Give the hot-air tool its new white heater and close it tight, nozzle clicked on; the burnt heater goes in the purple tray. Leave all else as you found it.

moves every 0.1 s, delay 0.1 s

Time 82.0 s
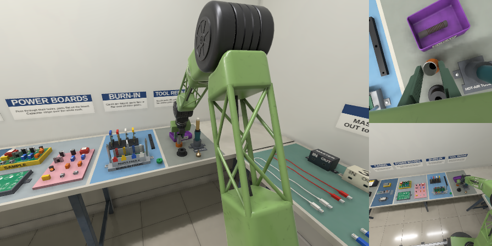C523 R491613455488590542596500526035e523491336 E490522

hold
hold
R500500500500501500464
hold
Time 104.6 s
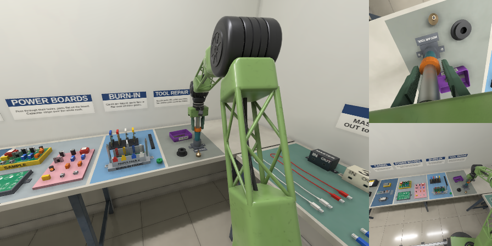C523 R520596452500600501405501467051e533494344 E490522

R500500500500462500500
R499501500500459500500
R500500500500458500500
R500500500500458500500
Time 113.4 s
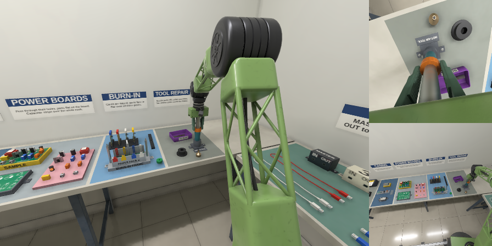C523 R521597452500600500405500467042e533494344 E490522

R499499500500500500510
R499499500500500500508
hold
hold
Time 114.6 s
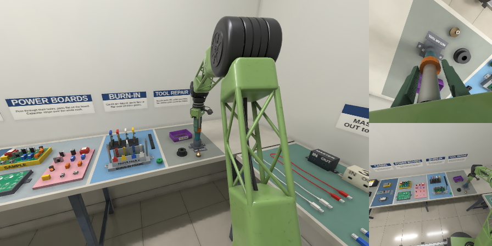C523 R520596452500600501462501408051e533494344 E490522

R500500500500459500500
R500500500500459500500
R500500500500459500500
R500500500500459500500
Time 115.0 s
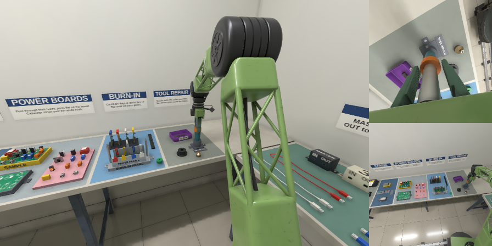C523 R520596452500600501521501402051e533494344 E490522

R500500500500459500500
R500500500500459500500
R500500500500459499500
R500500500500459499500
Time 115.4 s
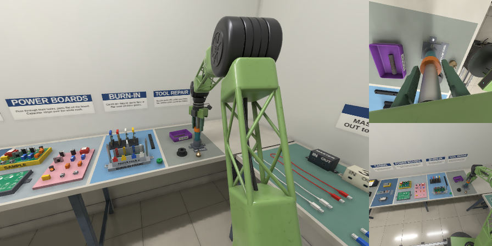C523 R520596452500600501573501432051e533494344 E490522

R500500500500459500500
R500500500500459500500
R500500500500459500500
R500500500500459500500
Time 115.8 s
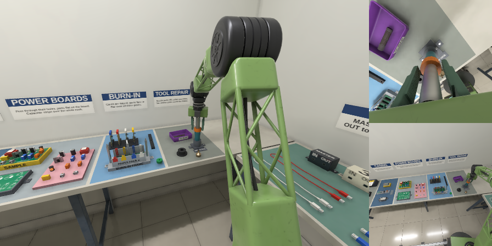C523 R520596452500600501599500486051e533494344 E490522

R500500500500460500500
R500500500500460500500
R500500500500459500500
R500500500500459499500
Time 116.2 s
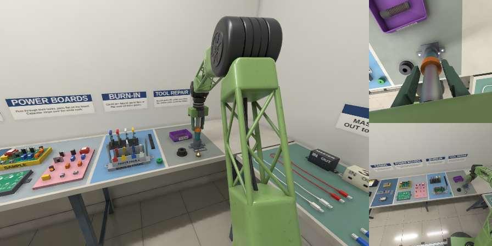C523 R520596452500600501590500545051e533494344 E490522

R500500500500459499500
R500500500500459500500
R500500500500459500500
R500500500500459500500
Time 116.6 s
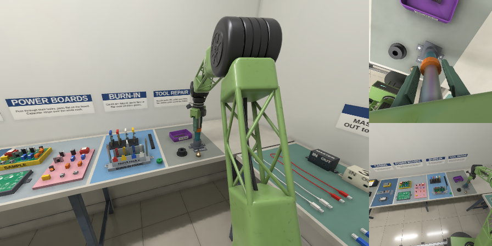C523 R520596452500600500548500588051e533494344 E490522

R500500500500459500500
R500500500500459500500
R500500500500459500500
R500500500500459500500
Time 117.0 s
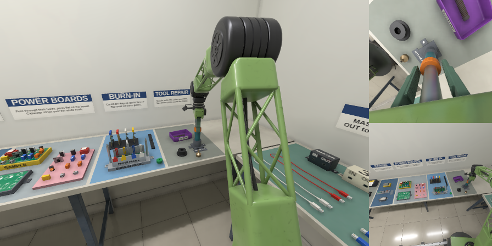C523 R520596452500600500489500599051e533494344 E490522

R500500500500459500500
R500500500500459500500
R500500500500459500500
R500500500500467500500
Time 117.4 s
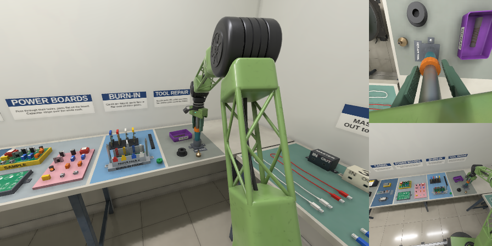C523 R520596452500600500434500575051e533494344 E490522

R500500500500483500500
hold
hold
R500500500500500500460
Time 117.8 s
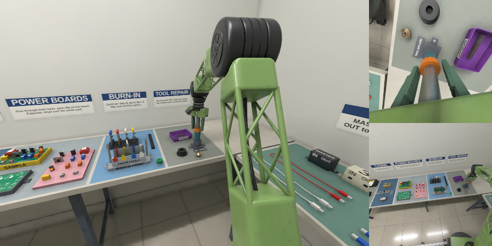C523 R520596452500600500419500558051e533494344 E490522

R500500500500500500460
R500500500500500500460
R499500501500500500460
R499500501500500500490
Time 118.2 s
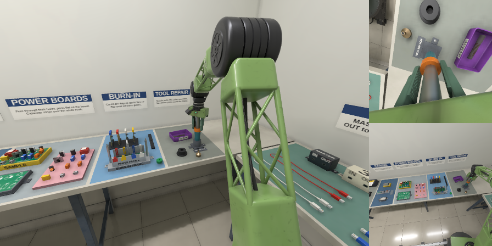C523 R520597452500600500419500558043e533494344 E490522

R499500501501500500490
R500500501501508500490
R499500501500524500500
R499500501500537500500
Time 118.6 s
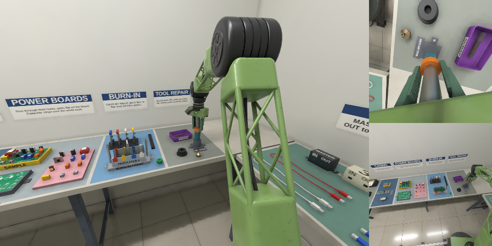C523 R521597452500600500424500565042e533494344 E490522

R499500501500541500500
R499500500500542500500
R499500500500542500500
R499500500500542500500
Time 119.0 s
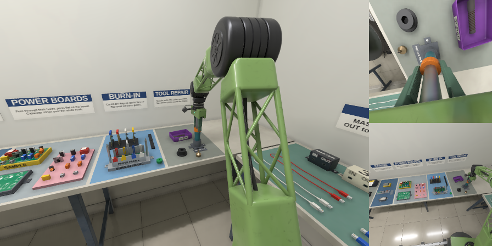C523 R520597452500600500474500596042e533494344 E490522

R499500500500542500500
R499500500500543500500
R500500500500543500500
R499500500500542500500
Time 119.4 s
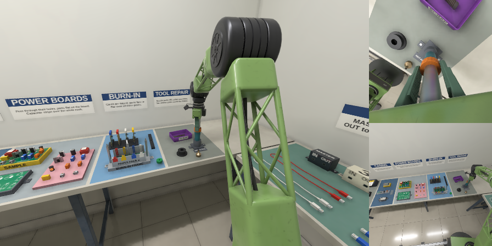C523 R520597452500600500534500594042e533494344 E490522

R499500500500542500500
R499500500500542500500
R499500500500542500500
R499500500500542500500
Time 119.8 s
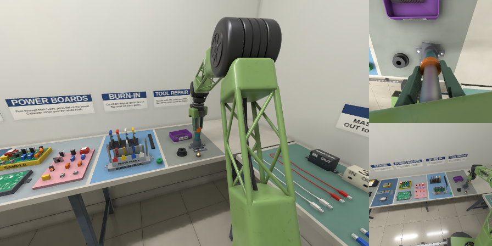C523 R521597452500600500582500557042e533494344 E490522

R499500500500542500500
R499500500500542500500
R499500500500542500500
R499500500500542500500
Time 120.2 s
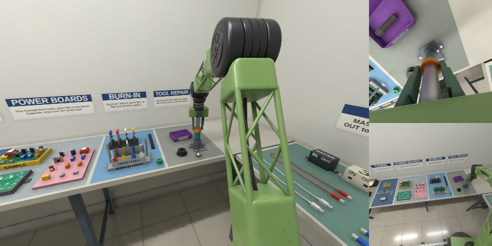C523 R521597452500600500600500499042e533494344 E490522

R499500500500542500500
R499500500500542500500
R499500500500542500500
R499500500500541500500
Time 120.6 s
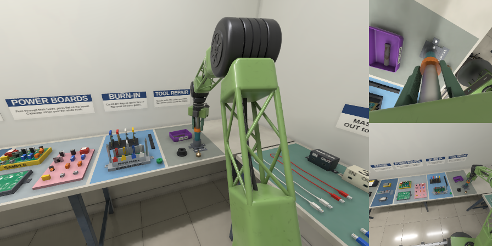C523 R521597452500600500581500441042e533494344 E490522

R499500500500534500500
R499500500500526500500
R498499500500522500500
R498499500500521500500
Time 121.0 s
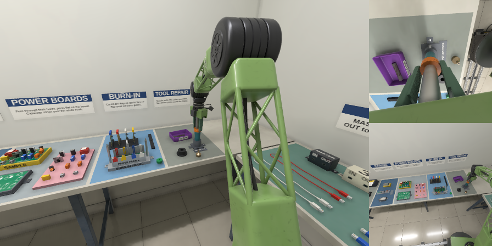C523 R521597452500600500547500412042e533494344 E490522

R499499500500521500500
R499500500500522500500
R499500501501516500500
hold
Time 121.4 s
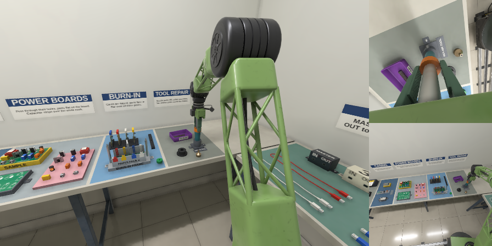C523 R520597452500600500522500402043e533494344 E490522

hold
R500500500500512501500
R500500500500521501500
R500500500500517500500
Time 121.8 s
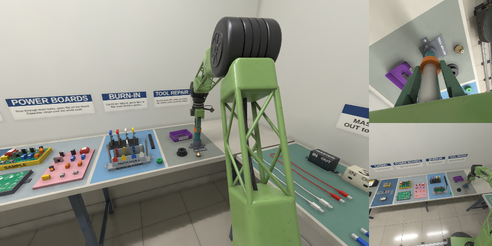C523 R520597452500600500510500400043e533494344 E490522

R500500500
hold
hold
R501500500500503500511
hold
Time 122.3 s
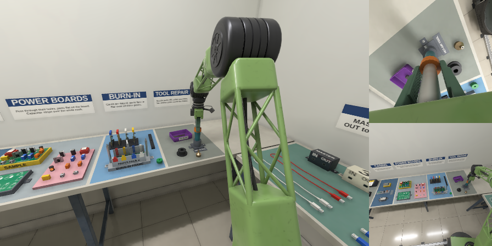C523 R520597452500600500501500400042e533494344 E490522

hold
hold
hold
hold
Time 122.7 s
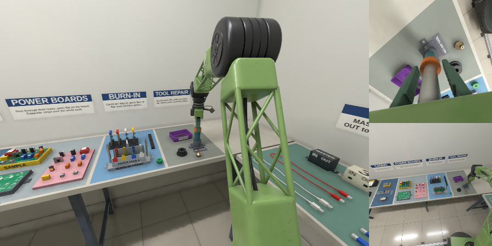C523 R521597452500600500499500400054e533494344 E490522

R500487500500496500500
R500473500500491500500
R500462500500487500500
R499462500500485500500
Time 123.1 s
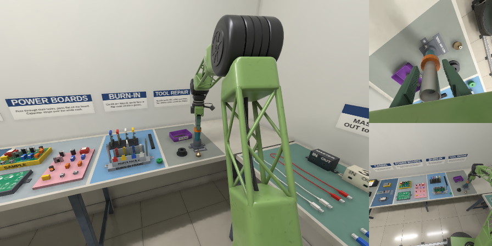C523 R520591452500600500505500400054e533493342 E490522

R500465499502484500500
R500471498504484500497
R500476494505483500500
R500478489505482500496
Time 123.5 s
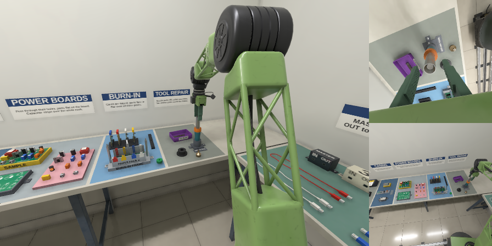C523 R520577452500600503527503404053e534490337 E490522

R501486482505482499500
R501496477504482499500
R500505476504482499500
R501511477505482499496
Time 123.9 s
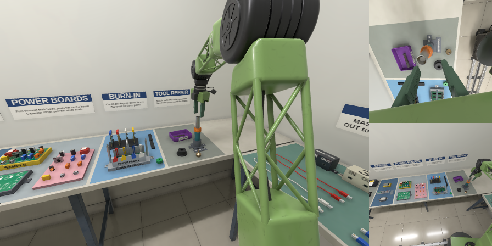C523 R521571445499599510552509415049e535485326 E490522

R501515479505482498500
R501516480505482498500
R500520482505482497500
R500520482505482497497
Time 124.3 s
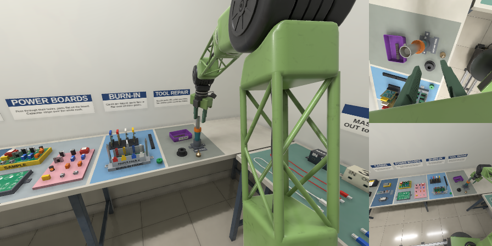C523 R521577435498599517573513433045e536482315 E490522

R500521484505482497500
R500522485505483497500
R500523487505483497500
R500524488505483496497
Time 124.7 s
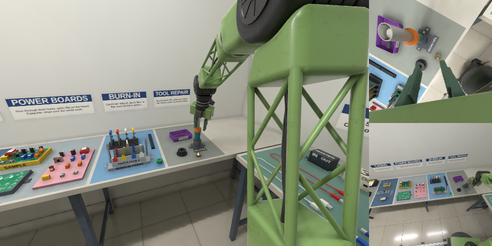C523 R521586428497597524588514455042e536480308 E490522

R500523489505482495500
R499524490505482495500
R500526493505483495500
R500526495505483495496
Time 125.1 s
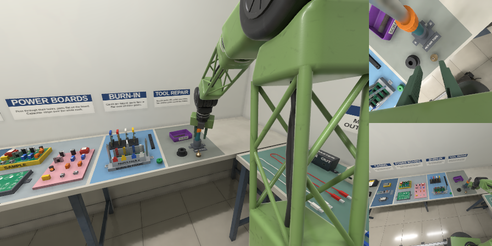C523 R521596424496595530598510481039e537479305 E490522

R499526499505484495500
R499524501505485495500
R499518503504488496500
R500512502502492497500
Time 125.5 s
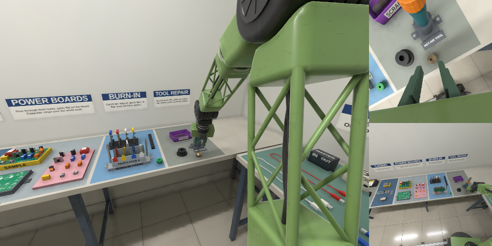C523 R520607423495593536600503506035e536480308 E490522

R500506502501496499500
hold
R500500500
hold
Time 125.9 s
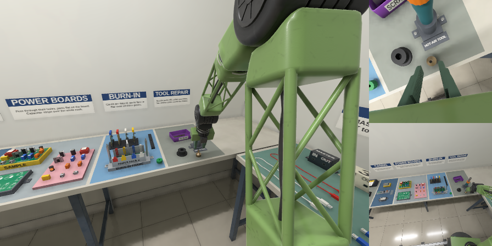C523 R520610424495592538599500513035e536480310 E490522

R500502500500500500494
R500508503
R499515506500500500488
R499518507
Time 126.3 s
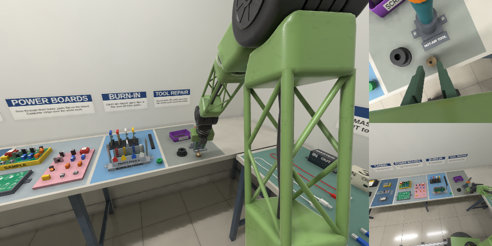C523 R520613425495592538599500513027e536481311 E490522

R499516506500500500496
R499514506
R499512505
R500507503
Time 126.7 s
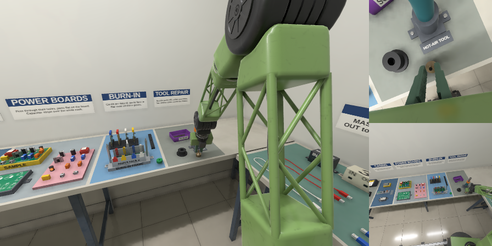C523 R520619427495592538599500513019e535483318 E490522

hold
hold
R500500500500500500481
hold
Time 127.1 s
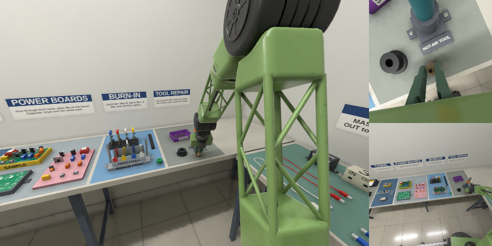C523 R520621428495592538599500513019e535483320 E490522

hold
hold
hold
hold
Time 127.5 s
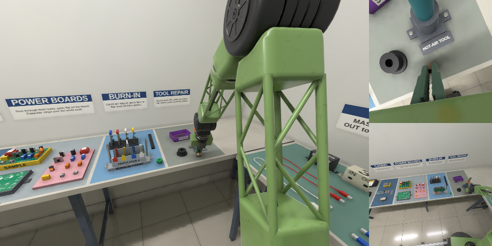C523 R520621428495592538599500513007e535483320 E490522

hold
hold
R500488500
R500475500
R500462500
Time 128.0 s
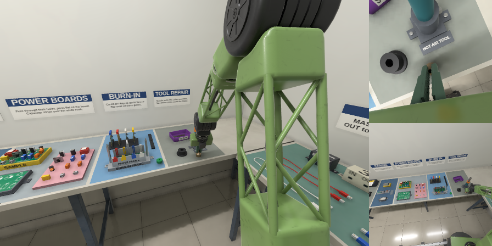C523 R520619428495592538599500513007e535483319 E490522

R500455501
R500450502500501500500
R500450505
R500451509
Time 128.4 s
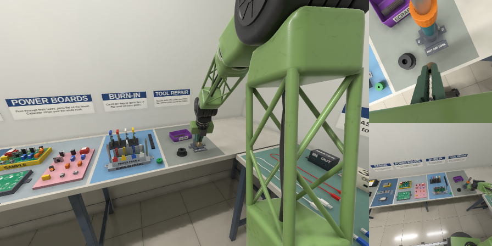C523 R520601428495592538599500513007e536480308 E490522

R500451512
R500454517
R500456522500501500500
R500461529
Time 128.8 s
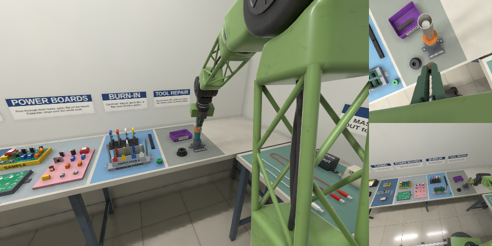C523 R520580433495592538599500513007e537478303 E490522

R500468535
R500481539
R500492537
R500505526
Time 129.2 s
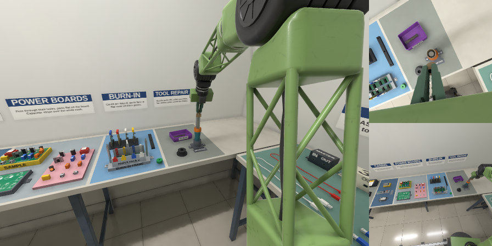C523 R520566447495593537599500512007e536481312 E490522

R500510513
R500508504
hold
hold
